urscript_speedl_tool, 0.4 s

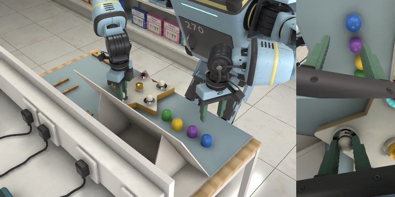R -104 744 956, 1 100 -1, 39 0 92, 22. L 195 691 775, -1 100 0, -93 -1 -38, 51. Base. Camera 809, -1 62 78, 100 1 0

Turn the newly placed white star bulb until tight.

speedl(in_tool([0.001, 0.000, 0.000, -0.01, 0.01, 0.02]), a=5) # right
rq_move(169) # right
speedl(in_tool([0.000, 0.000, 0.000, 0.00, 0.00, 0.00]), a=5) # left
rq_move(136) # left
set_base([0.000, 0.000, 0.000])
